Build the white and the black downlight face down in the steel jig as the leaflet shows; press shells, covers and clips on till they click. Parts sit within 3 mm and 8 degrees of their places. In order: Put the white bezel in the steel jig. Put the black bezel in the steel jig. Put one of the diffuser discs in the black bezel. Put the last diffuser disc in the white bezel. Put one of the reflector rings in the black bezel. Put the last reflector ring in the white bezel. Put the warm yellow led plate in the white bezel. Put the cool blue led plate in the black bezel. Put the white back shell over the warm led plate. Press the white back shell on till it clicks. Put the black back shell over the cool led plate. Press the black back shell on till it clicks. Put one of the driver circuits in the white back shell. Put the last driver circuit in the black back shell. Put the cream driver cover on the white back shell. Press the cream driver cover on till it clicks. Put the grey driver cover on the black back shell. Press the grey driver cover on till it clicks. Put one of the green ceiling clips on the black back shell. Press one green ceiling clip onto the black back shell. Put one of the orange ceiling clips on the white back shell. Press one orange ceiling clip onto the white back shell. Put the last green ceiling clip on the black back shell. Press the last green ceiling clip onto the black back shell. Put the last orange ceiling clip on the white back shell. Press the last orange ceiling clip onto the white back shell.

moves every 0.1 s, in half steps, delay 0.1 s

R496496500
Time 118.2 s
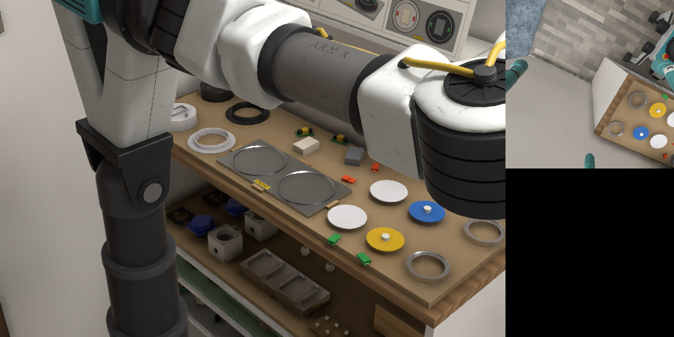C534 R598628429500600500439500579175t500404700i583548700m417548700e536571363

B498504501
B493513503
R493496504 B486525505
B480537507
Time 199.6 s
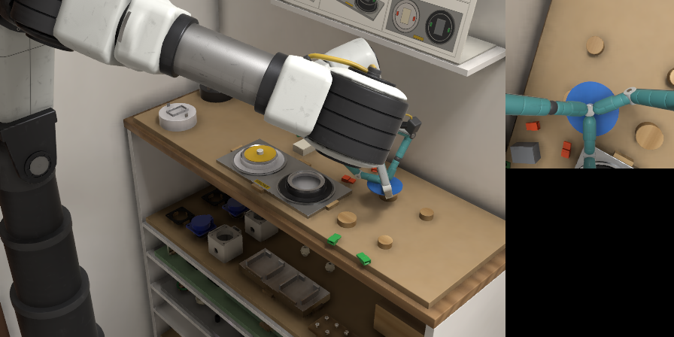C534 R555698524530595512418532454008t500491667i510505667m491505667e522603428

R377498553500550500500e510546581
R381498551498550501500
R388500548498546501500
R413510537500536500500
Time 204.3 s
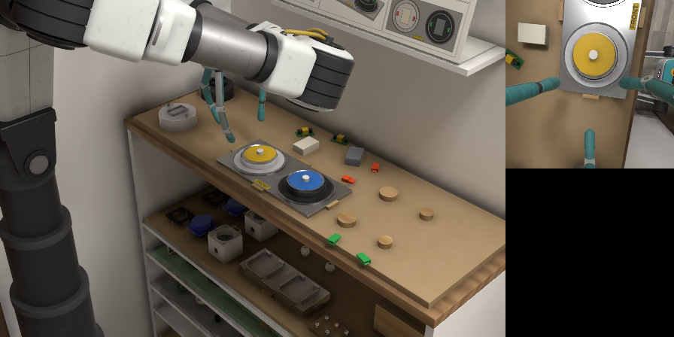C534 R486689575516599500406515470092t500447699i545526699m455526699e517621495

R408498594499480512500
R409498596499480512500
R409498596499480513500
R414498591499482513500
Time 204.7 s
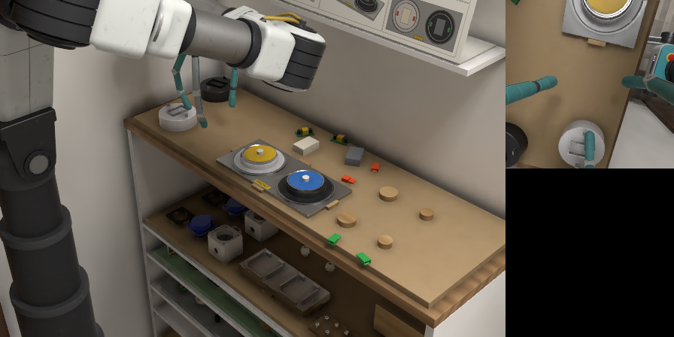C534 R470689592508600500409508459096t500445699i547527699m453527700e508621512

R420500584499482512500
R437510565500486509500
R458518543
R479518521502496504500
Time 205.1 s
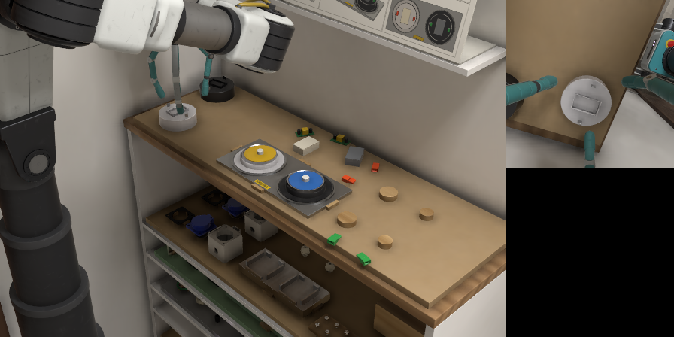C534 R456689607501600499414500450096t500445699i547527699m453527700e497620526

hold
hold
R497500499502500499500
hold
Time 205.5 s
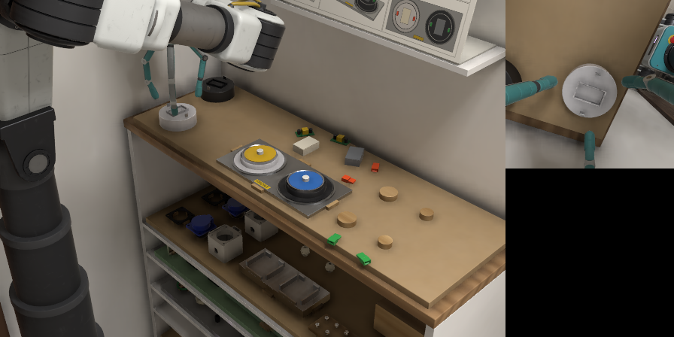C534 R453692609500600499415499448096t500445699i547527699m453527700e495621527

hold
R497514499
R497530499
R497542499
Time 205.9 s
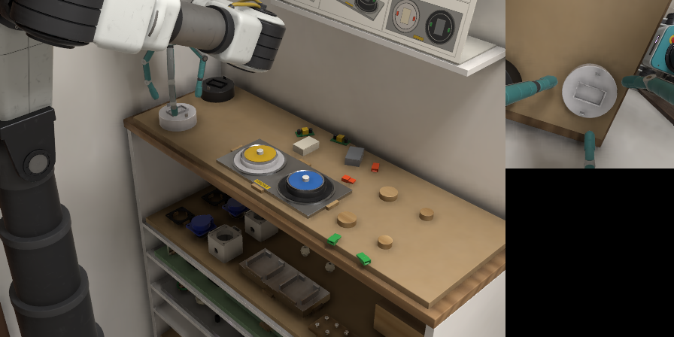C534 R453692609500600500415500448096t500445699i547527699m453527700e495621527

R497540499
R497530499
R498516501
R498506501
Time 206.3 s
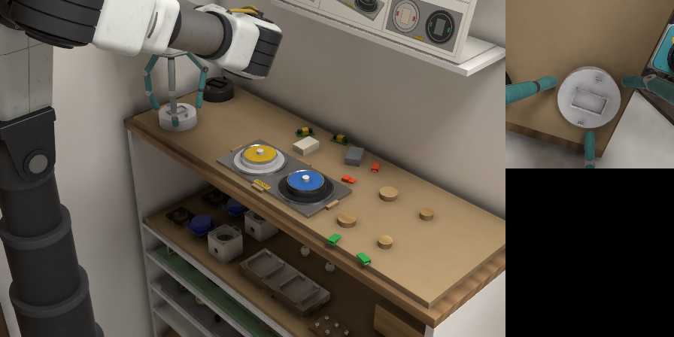C534 R453699609500600500415500448096t500445699i547527699m453527700e493624526

R496502502
R496500500
Rt500506500i495497500m505497500
Rt500512500i490494500m510495500
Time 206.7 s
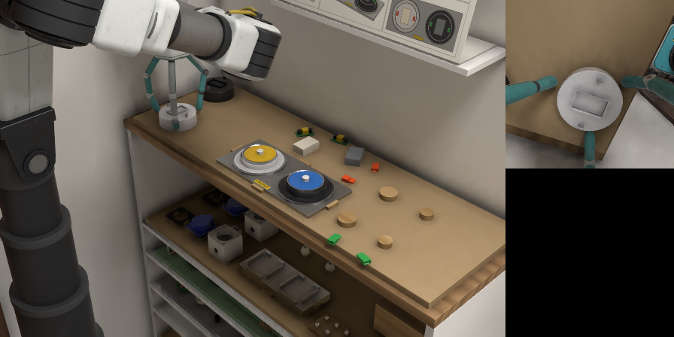C534 R453700609500600500415500448096t500445699i547527699m453527700e493625527

Rt500506500i499499500m501499500
Rt500507500i491494500m509495499
Rt500515498i479487497m520488497
Rt500525496i467481493m532481493
Rt500526495i467481492m532482492
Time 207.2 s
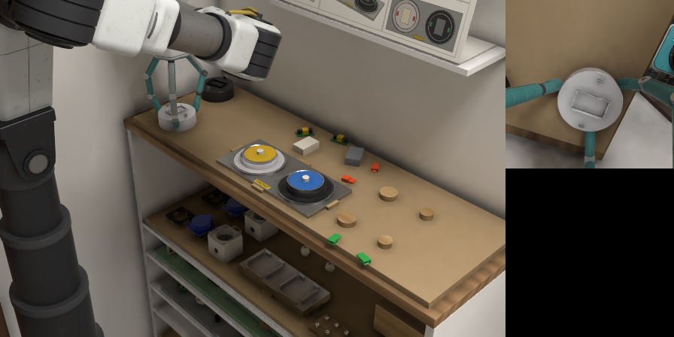C534 R453700609500600500415500448079t500454699i540523699m460523699e493625526

Rm532482492
Rt500524496
Rt500523496
Rt500522496i469482492
hold
R498494501
R499472498
R506446493
R525430473
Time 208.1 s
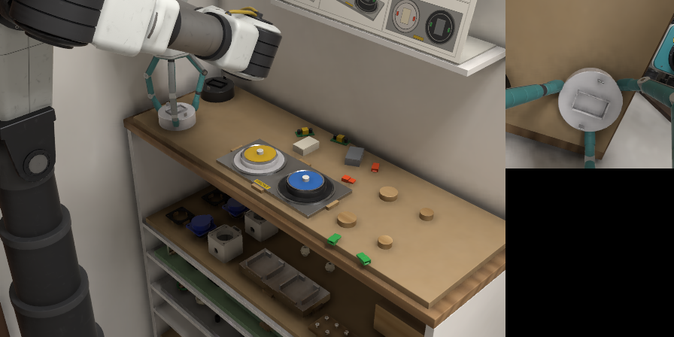C534 R453699609500600500415500448078t500456698i540523699m460523699e493624526

R546432451
R565452429i469482493m531482493
R577476417
R583490412
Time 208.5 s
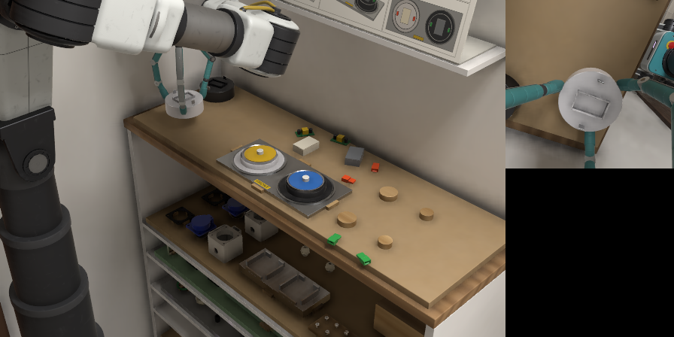C534 R460689602500600500415500448078t500456698i540523699m460523699e502621520

R585496411
R585498411496500500500
R585498411
R583498412
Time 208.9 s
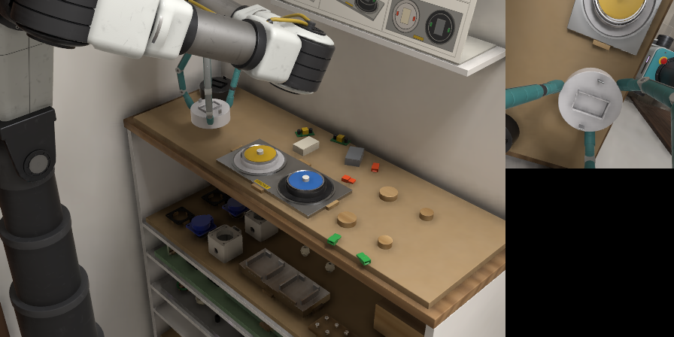C534 R475688587500600500415500448078t500456698i540523699m460523699e513620504

R583498412498498501500
R582498413
R575500418
R557508437497500499500
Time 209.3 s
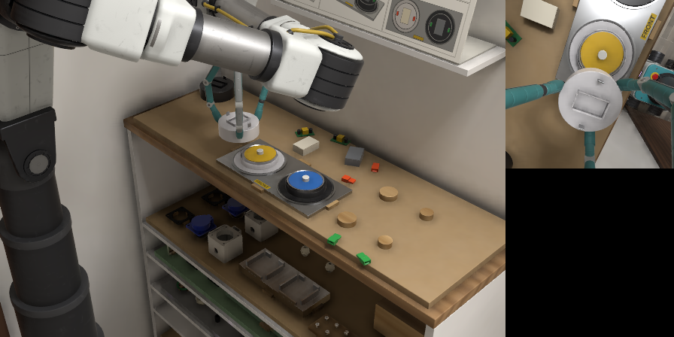C534 R491688572500600499415499447078t500456698i540523699m460523699e521618486

R537518459
R516516482
hold
hold
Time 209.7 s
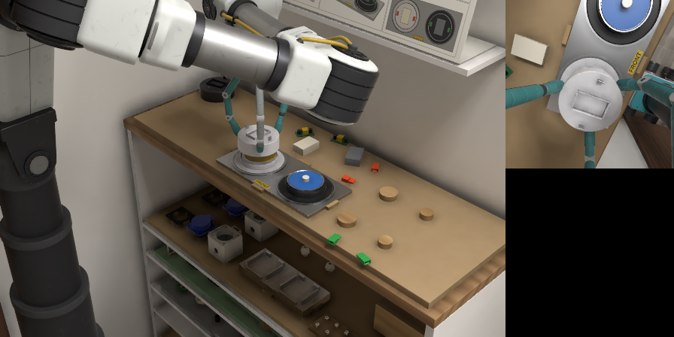C534 R499690563500600498415499447078t500456698i540523699m460523699e524617476

hold
R498506501i468482492m532481492
R498514501502500499500
R496520500
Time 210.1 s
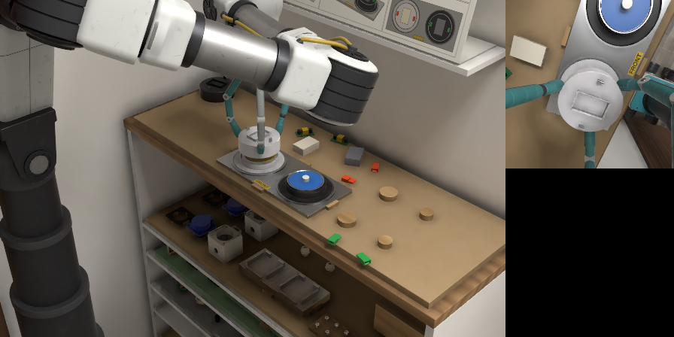C534 R499691563500600498415499447078t500455698i540524699m460523699e524618476

R496522500
R496524500
R497522499
R498516501
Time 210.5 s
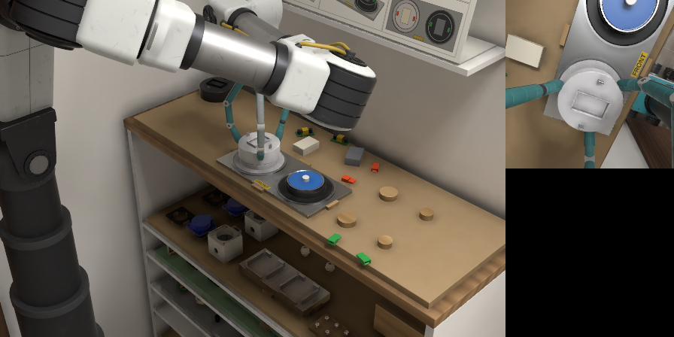C534 R499695563500600499415499447078t500455698i539524699m460523699e523619476

R497510499t500524496i468480492m533482492
hold
Rt500518498i476485495m525486495
Rt500506499i491495499m508495499
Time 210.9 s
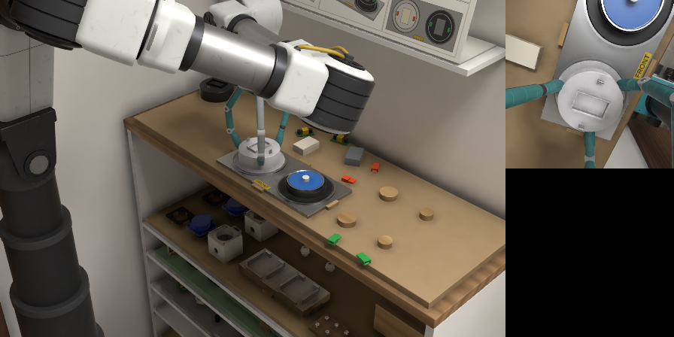C534 R499698563500600499415499447078t500455698i540523699m460523699e522620475

Rt500499501i500501500m499500500
R498500501t500499501i501501500m499500500
Rt500499501i501501500m499501500
Rt500498500i501501500m498501500
Rt500493500i504502500m495503500
Rt500494500i505502500
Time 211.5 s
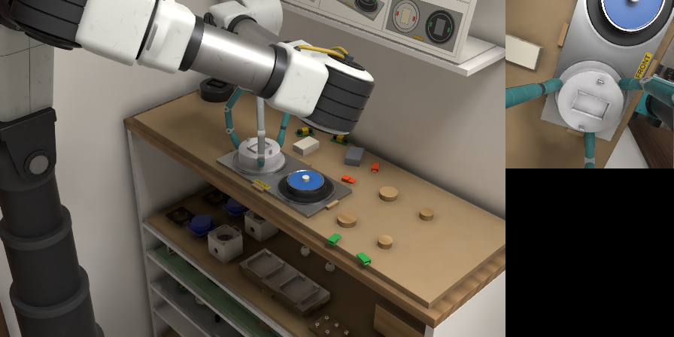C534 R499698563500600499415499447085t500452699i542526699m457525699e522621475

Rt500497500i503501500m498501500
Ri500499500m501499500
R496494500t500501500
R496478500
R496462502
